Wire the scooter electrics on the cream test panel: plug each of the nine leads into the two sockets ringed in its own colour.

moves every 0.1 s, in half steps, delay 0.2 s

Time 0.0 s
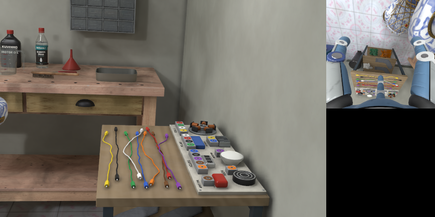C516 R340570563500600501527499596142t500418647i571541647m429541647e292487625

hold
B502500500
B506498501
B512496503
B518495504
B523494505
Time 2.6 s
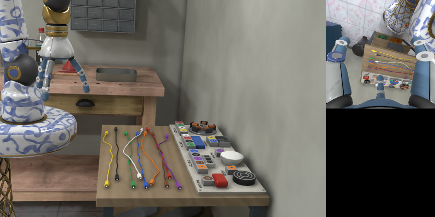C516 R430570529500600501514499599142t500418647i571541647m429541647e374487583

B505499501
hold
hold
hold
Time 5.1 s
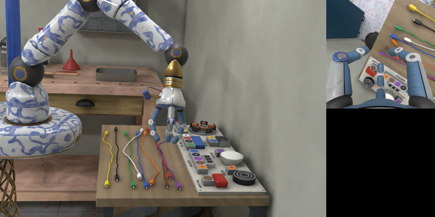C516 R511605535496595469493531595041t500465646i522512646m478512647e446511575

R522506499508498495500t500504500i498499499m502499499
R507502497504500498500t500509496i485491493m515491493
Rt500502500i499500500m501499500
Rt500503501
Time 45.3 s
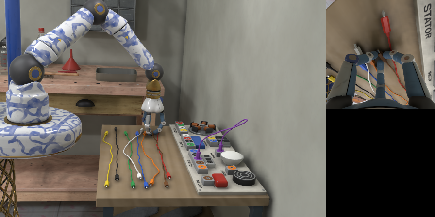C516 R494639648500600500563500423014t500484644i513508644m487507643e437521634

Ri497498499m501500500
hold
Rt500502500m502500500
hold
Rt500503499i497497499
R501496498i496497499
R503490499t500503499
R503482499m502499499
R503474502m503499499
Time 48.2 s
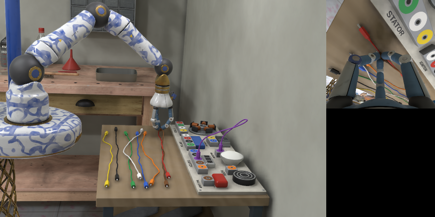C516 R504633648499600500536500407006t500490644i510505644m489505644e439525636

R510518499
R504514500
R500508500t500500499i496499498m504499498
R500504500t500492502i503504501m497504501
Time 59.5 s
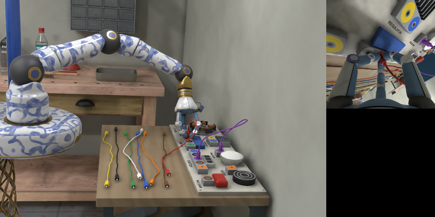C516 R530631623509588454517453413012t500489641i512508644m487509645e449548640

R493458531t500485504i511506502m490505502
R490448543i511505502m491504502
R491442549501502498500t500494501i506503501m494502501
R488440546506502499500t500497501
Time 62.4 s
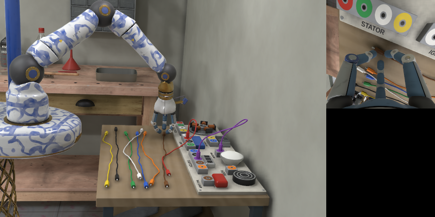C516 R507636646501598522493522403022t500481647i516510646m484509647e445524627

R500506507
R501508510
R500508512t500500501i498499500m503498500
R499510509504500500500t500502501i496498500m504497500
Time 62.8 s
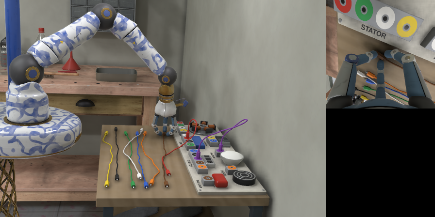C516 R508637648501597522493522403020t500483645i516510646m484509647e446525628

R499512506510500499500t500497501m505497500
R500512504513500498500i496498500m502499500
R500510507513500498500i496498500m499501500
R500504507510500499500t500504499i497498498m504498498
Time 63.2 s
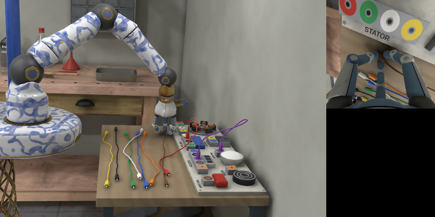C516 R508638650502596527493527404015t500484646i513508646m488507646e447524625

R500496504506498501500t500513495i487492492m515492492
R498478503t500520490i478487484m524487484
R499464502t500519490i475486481m526486481
R500474500t500515491i474488481
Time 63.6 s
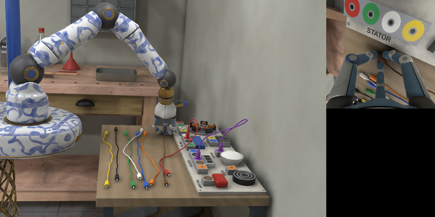C516 R508637651502594533494533406009t500486645i511505645m489505645e447523622

R500492500m525488482
R500498500i475489482
Rt500514492
Ri475489482
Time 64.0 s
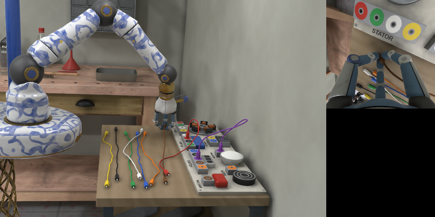C516 R508633651502594533494533406007t500488644i510505644m490504645e446521622

hold
Ri474490482m526489481
R499498494501498498500e497498501
R497496489501494494500
R495494478503484492500
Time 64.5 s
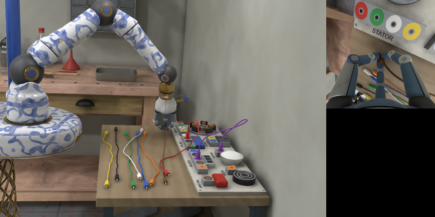C516 R508633651502594533495533406007t500488644i510505644m490505645e446521622

R492492467503476488500
R492488460505470484500
R490486456505468484500i474491482m527490481
R489486453505468484500
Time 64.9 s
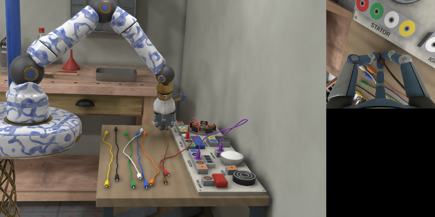C516 R506631644505593536513535407007t500488644i510505644m490505645e446516616

R489488453504466482500
R490488451504466482500
R489488453504466482500
R491488454504468482500t500513493i473491481m527490480
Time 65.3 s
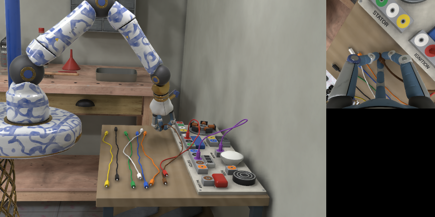C516 R504628634508591541540535415007t500488644i510505644m490505645e445511605

R491488454503468480500
R493490454503468480500
R495494452503466480500e499494464
R498494450501468479500
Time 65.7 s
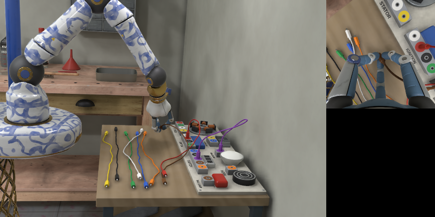C516 R502626624512588546564528429007t500488644i510506644m490505645e444508594

R499496452501468479500t500512494m528490480
R499498452501468479500
R500498451498468480500
R500498451498470480500
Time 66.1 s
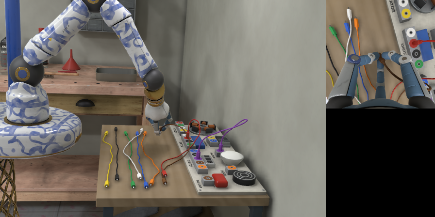C516 R502625614514586550583517447007t500488644i510506644m490505645e444507586

R498498450499470478500
R498498450499468478500
R500498451499468478500
R502498452498468480500t501511494i472492481m528490479
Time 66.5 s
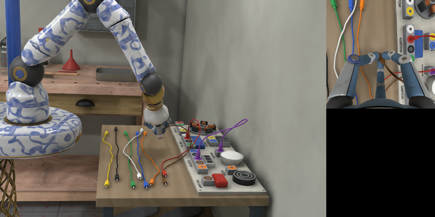C516 R502624603516584552595502468007t500488644i510506644m490505645e444508577

R505498451497468479500
R511498452495470478500
R514498455495470478500
R519498455495470478500t501510494m528491480
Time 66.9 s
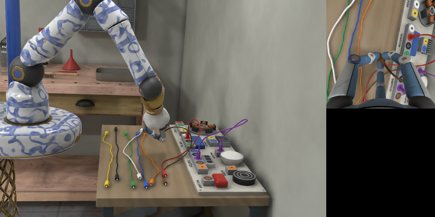C516 R503624593517582554599485492007t500488644i510506644m490505645e444509570

R519500455494468480500
R519500455494468480500
R520498456494470480500t501510495i472492481
R520498456494470480500t501510495m529491479
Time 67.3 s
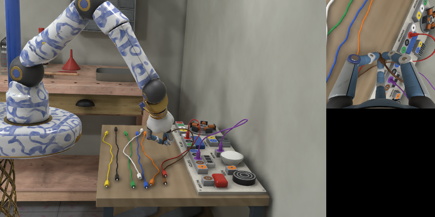C516 R507623583517582555594470516007t500488644i510506644m490505645e445512564

R519498455494468480500t501509495
R521498459493468481500t501509495
R525498464491470480500t501509495
R532498471491470480500t501509495i472493481
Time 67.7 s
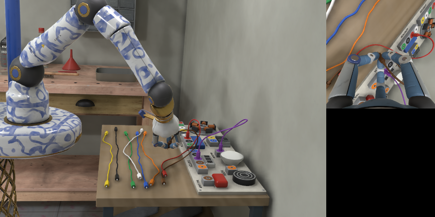C516 R512623573516582555582458539007t500488644i510506644m491506645e447516558

R540496473490468482500t501509495
R543494477490468482500e522526499
R543494480490468482500t501509496
R544496482490468482500t501508496
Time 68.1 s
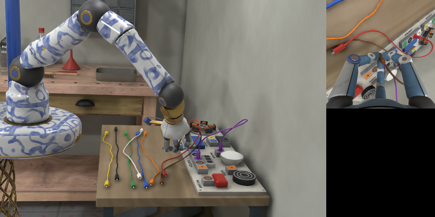C516 R520622567515583553563451560007t500488644i510506644m491506645e450522556

R544496485492468483500t501508496
R545496492491468485500t501508496
R547498496491468485500t501508496
R542502500491472485500t501508496
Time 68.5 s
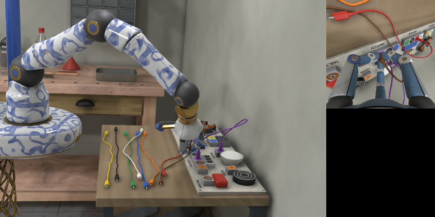C516 R530621564512585551540449576007t500488644i510506644m491506645e455529556

R535508501493476489500t501508496i471493481m529492479
R522512502495484492500t501508496
R512514500t501508496
R503508499499498497500t501508496
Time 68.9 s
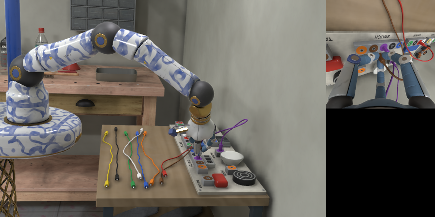C516 R537623564510587548521451585007t500488644i510506645m491506645e460537556

Rt501507497
Rt501507497
Rt501507496
Rt501507496i471493480m530492478
